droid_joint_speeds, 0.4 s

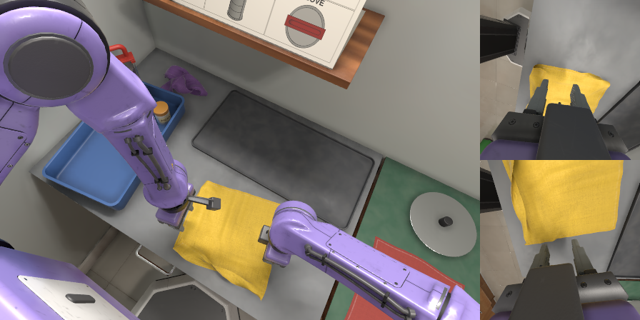R joints 89 38 61 117 -81 -75 -2, 375 -107 91, -3 2 -100, 97 24 -3, 46. L joints 132 -16 17 129 -22 -2 150, 318 123 90, -2 -3 -100, 97 24 -3, 46. Torso joints 832. Base. Camera 219 -79 798, 40 22 -89, 55 -84 4

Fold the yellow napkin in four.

[-0.05, -0.01, 0.05, -0.04, -0.03, -0.04, -0.01, 0.51, 0.00, -0.04, -0.01, -0.04, 0.03, -0.03, 0.02, 0.51, 0.005, 0.000, 0.000, 0.000]
